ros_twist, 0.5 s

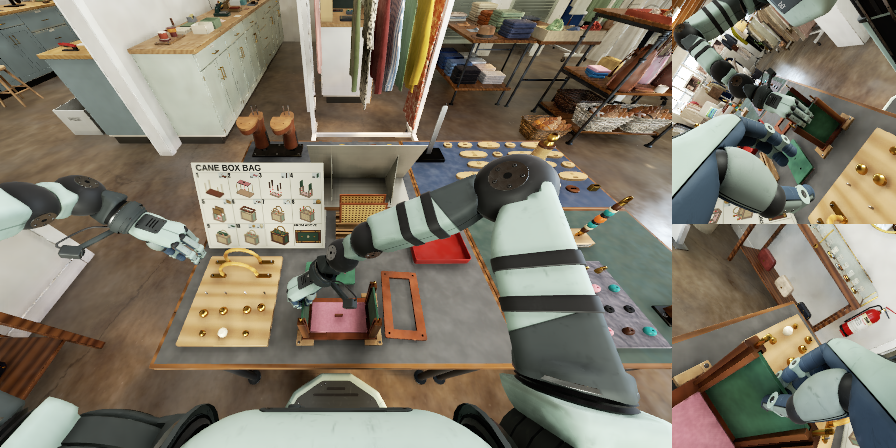R 338 84 107, -3 3 -100, -21 98 3, 0, tips 13 33 105, 18 46 106, 3 45 105, -11 41 102. L 387 325 251, -3 -17 -98, 14 97 -17, 30, tips 12 -18 105, 20 -60 105, 5 -61 106, -8 -34 56. Base. Head 0 50. Camera 131 2 678, 64 0 -77, 0 -100 0

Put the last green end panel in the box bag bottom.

right_twist: {linear: {x: 0.000, y: 0.000, z: 0.000}, angular: {x: 0.00, y: 0.00, z: 0.00}}
right_gripper: {position: 0.008}
right_thumb: {thumb_x: 0.002, thumb_y: -0.038, thumb_z: 0.009}
right_index: {index_x: 0.002, index_y: 0.027, index_z: 0.005}
right_middle: {middle_x: 0.000, middle_y: 0.012, middle_z: 0.002}
right_ring: {ring_x: -0.001, ring_y: 0.014, ring_z: 0.003}
left_twist: {linear: {x: 0.000, y: 0.000, z: 0.000}, angular: {x: 0.00, y: 0.00, z: 0.00}}
left_gripper: {position: 0.030}
left_thumb: {thumb_x: 0.000, thumb_y: 0.000, thumb_z: 0.000}
left_index: {index_x: 0.000, index_y: 0.000, index_z: 0.000}
left_middle: {middle_x: 0.000, middle_y: 0.000, middle_z: 0.000}
left_ring: {ring_x: 0.000, ring_y: 0.000, ring_z: 0.000}
cmd_vel: {linear: {x: 0.000, y: 0.000}, angular: {z: 0.000}}
head: {pan: 0.00, tilt: 0.00}
